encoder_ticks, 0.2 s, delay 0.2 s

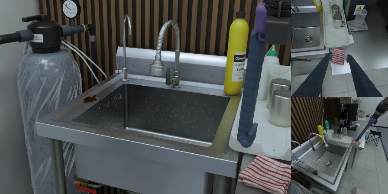R joints 65 39 111 43 24 90, 439 -622 330, 34 -8 -94, -23 -97 0, 88. Torso joints 197. Camera -205 -586 658, 87 34 -36, 37 -93 0
2793,2487,3306,2533,2322,3067,88,197

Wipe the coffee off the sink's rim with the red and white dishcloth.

2781,2537,3310,2628,2281,2976,55,197
